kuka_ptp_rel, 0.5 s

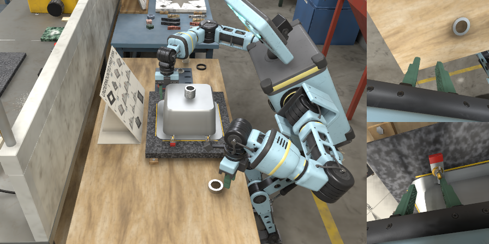R joints 124 35 -94 87 -81 78 141, 575 -150 79, -1 20 -98, -100 -1 1, 46. L joints 149 92 -96 116 98 -108 -6, 370 486 190, 0 0 -100, -53 -85 0, 31. Torso joints 318. Base. Camera 581 1259 1076, -5 -77 -63, -100 4 3

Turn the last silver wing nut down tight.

R: PTP_REL {A1 -0.22, A2 -0.40, A3 0.13, A4 -2.02, A5 0.24, A6 0.25, A7 -1.63}
R: GRIP(42.5)
L: PTP_REL {A1 -0.05, A2 -0.18, A3 -0.05, A4 -0.09, A5 0.00, A6 0.05, A7 0.08}
SET_base({forward -0.4, left 0.1, turn_left 0.02})
